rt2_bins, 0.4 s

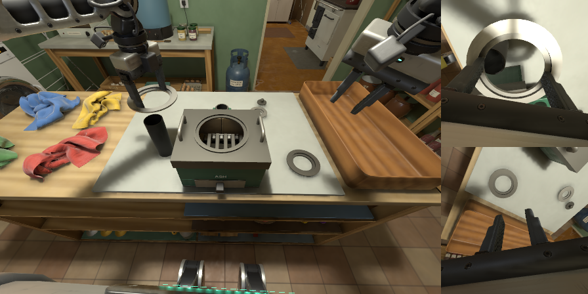R 406 -238 287, 26 0 -97, 62 77 16, 34. L 520 224 218, 1 1 -100, 94 -35 1, 91. Base. Head 3 50. Camera 117 4 473, 64 3 -77, 5 -100 0

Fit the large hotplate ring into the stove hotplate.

0 128 128 128 128 128 128 176 101 61 134 127 128 73 32 128 128 128 128 128
